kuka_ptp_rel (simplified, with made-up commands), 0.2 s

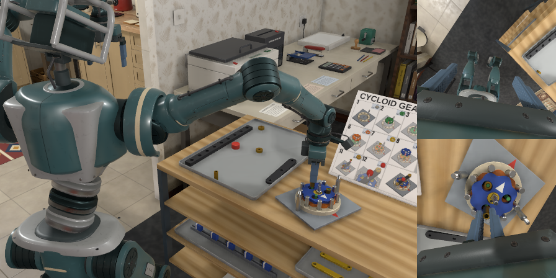R joints 15 122 -61 88 -50 55 56, 213 -667 87, -1 0 -100, -100 5 1, 13. L joints 137 19 -97 93 -45 97 -106, 351 27 372, 0 0 -100, 0 -100 0, 110. Torso joints 358. Base. Camera -868 -559 780, 86 17 -47, 19 -98 -1

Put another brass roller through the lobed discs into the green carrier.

R: PTP_REL {A1 -0.17, A2 -0.35, A3 0.01, A4 -0.20, A5 -0.10, A6 -0.19, A7 0.03}
R: GRIP(0.2)
